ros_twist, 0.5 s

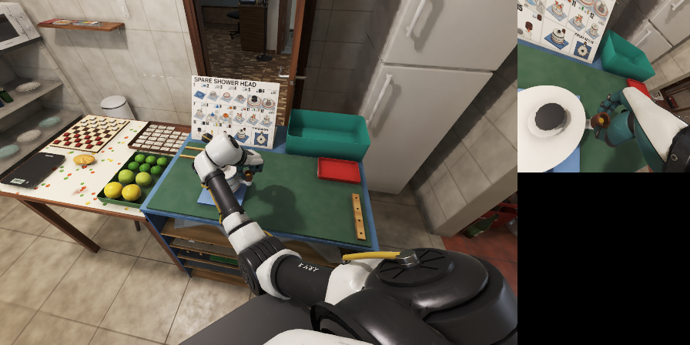R 544 -262 122, 1 1 -100, 34 -94 -1, 25, tips 15 27 124, 24 66 125, 6 67 125, -10 40 63, -21 39 57. Base. Camera 63 -41 701, 59 -33 -73, -48 -87 0

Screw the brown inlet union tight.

twist: {linear: {x: 0.000, y: 0.000, z: 0.000}, angular: {x: -0.01, y: 0.01, z: -1.24}}
gripper: {position: 0.010}
thumb: {thumb_x: -0.001, thumb_y: 0.002, thumb_z: 0.001}
index: {index_x: 0.000, index_y: 0.000, index_z: 0.000}
middle: {middle_x: 0.000, middle_y: 0.000, middle_z: 0.000}
ring: {ring_x: 0.000, ring_y: 0.001, ring_z: -0.008}
little: {little_x: -0.001, little_y: 0.001, little_z: -0.005}
cmd_vel: {linear: {x: 0.000, y: 0.000}, angular: {z: 0.000}}
